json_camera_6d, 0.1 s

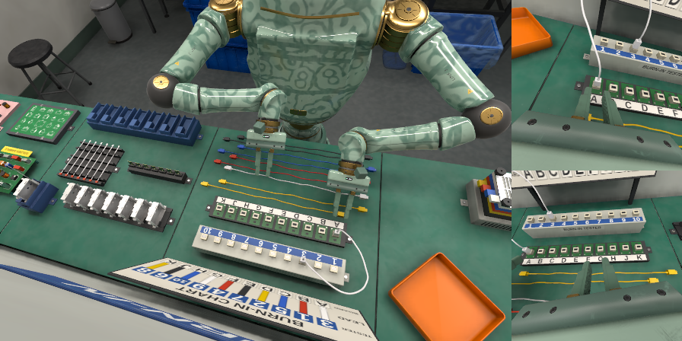R 21 4 788, -10 97 21, -99 -11 5, 21. L 250 126 774, -16 98 13, -96 -18 22, 21. Base. Camera 818, -9 -51 -86
{"right": {"position": [0.021, 0.004, 0.788], "rotation": [-0.071, 0.202, -0.977, -0.993, -0.110, 0.049], "gripper": 0.021}, "left": {"position": [0.250, 0.126, 0.774], "rotation": [-0.244, 0.086, -0.966, -0.957, -0.183, 0.225], "gripper": 0.021}, "base": [0.000, 0.000, 0.000]}

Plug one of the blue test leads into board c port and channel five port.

{"right": {"position": [-0.002, -0.018, 0.804], "rotation": [0.125, 0.369, -0.921, -0.990, -0.018, -0.142], "gripper": 0.021}, "left": {"position": [0.258, 0.096, 0.776], "rotation": [-0.397, 0.161, -0.904, -0.906, -0.225, 0.358], "gripper": 0.021}, "base": [0.000, 0.000, 0.000]}
